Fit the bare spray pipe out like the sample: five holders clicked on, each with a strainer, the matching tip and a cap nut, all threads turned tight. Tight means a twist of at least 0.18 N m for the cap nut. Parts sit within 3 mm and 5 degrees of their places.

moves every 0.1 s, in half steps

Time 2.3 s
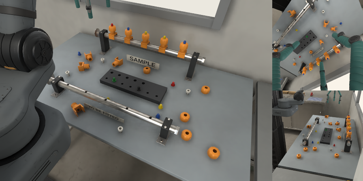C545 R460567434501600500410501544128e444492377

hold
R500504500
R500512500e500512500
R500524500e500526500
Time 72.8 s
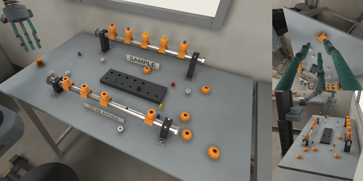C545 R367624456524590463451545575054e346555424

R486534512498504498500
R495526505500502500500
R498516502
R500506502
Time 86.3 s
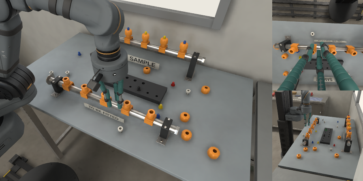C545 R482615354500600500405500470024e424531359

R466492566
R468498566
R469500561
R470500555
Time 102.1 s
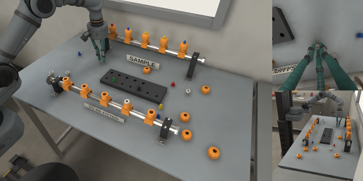C545 R457641456500600500400500498018e417553415

hold
hold
R500490500
R500476500
R500450498
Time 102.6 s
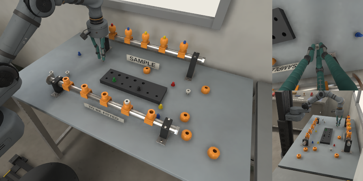C545 R457637456500600500400500498018e417552414

R501428492
R506418473
R510420450
R515426429
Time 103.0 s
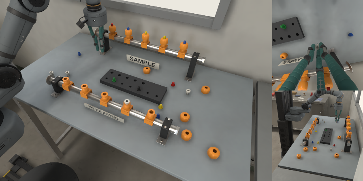C545 R458619449500600501400500498018e416545408

R517436414
R520456406
R521474400
R522488395
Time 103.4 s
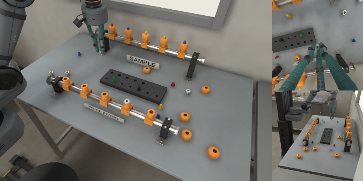C545 R463610428500600501400500498018e415536394

R522496393
R522500393
R520502396e493486457
R520502396
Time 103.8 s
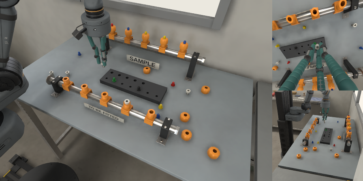C545 R467610404500600501400500498018e413532382

R521500398
R523500397
R523500399
R517500414
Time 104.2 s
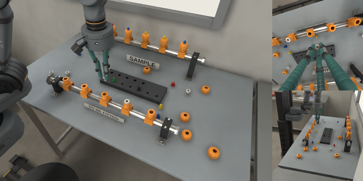C545 R472610382500600501400500498018e414530373

R514500431
R509502456
R505500479
hold
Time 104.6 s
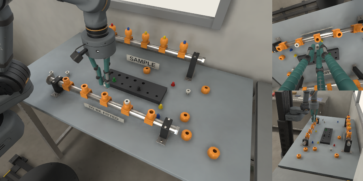C545 R473610373499600500400499498018e415529368

R500500500
hold
R500500500500500498500
hold
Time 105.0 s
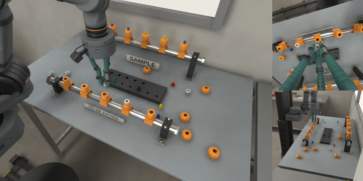C545 R473610373500600500400500497018e415529368

hold
hold
hold
R497504496
R493510493
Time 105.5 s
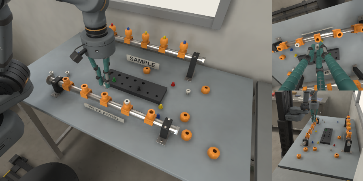C545 R473611373500600500400500498018e414529368

R490518489
R490524487
R493526491
R497522496
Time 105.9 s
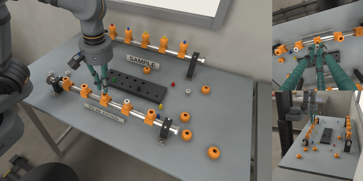C545 R471615371500600500400500498018e413529368

R498518500
R500516500
R500516500
R500516500
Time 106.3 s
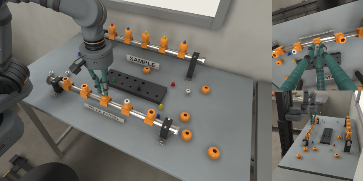C545 R471620371500600500400500497018e414529368

R500510500
R500504500
R500502500
hold
R500502500500500502500
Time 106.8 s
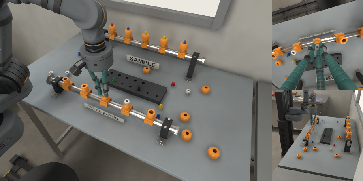C545 R471621371500600500400500498018e414529368

hold
hold
R500502500500500500511
hold
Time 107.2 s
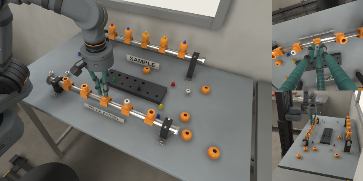C545 R471621371500600500400500498020e415529368

hold
hold
R500498500
R500488500
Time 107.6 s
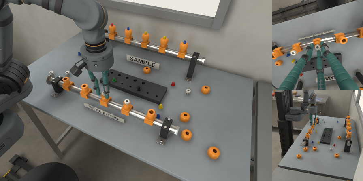C545 R471621371499600500400499498029e415529368

R496476503
R486468514
R472466531
R451478550
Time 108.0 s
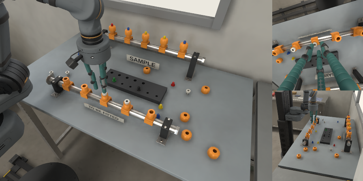C545 R468615374500600500400500498029e410528369

R435492567
R428498574500500500503
R428500574
R428500574
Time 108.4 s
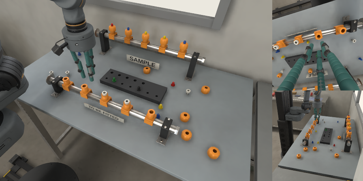C545 R453613390500600500400500498032e397527374

R428500574
R429500576
R428500574500500502500
R428502574
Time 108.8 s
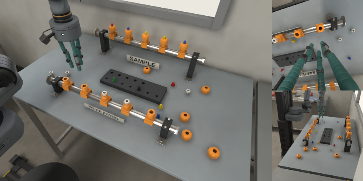C545 R437613406500600500400500498032e387526378

R428506574e464502526
R430522571
R433540567
R446556557
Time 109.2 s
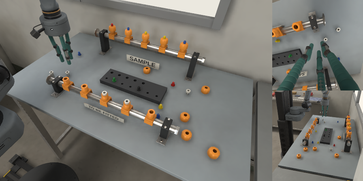C545 R422618422500600499400500498032e380527384

R460562543
R476556526
R490546512
R498528502
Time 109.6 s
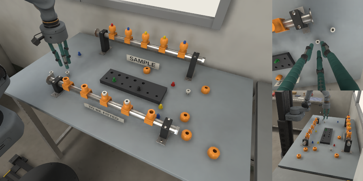C545 R415631429500600500400500498032e381529391

R502512500
R500504500
hold
hold
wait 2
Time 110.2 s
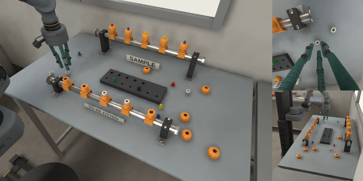C545 R415633429500600500400500497032e381529391

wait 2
R497504496
R495510493
R495522495
R497530496
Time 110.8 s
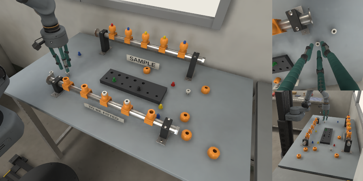C545 R415635428500600500400500497032e381529391

R500530498
R500526500500502500484
R500516500
R500508500
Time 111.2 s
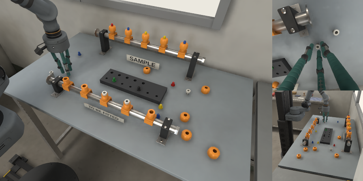C545 R415641428500600500400500498027e383530394

R500504500
hold
hold
hold
hold
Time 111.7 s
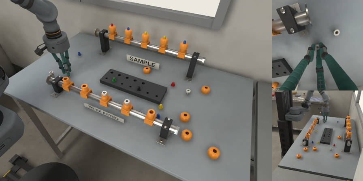C545 R415641428500600500400500498018e383530394

R500492500
R500478500
R500454500
R503432495
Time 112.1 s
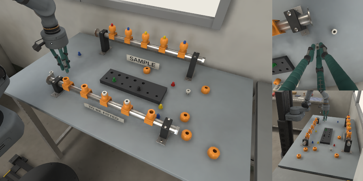C545 R415634428500600500400500498018e381529391

R517422479
R533422463
R547428448
R552436441498498500500
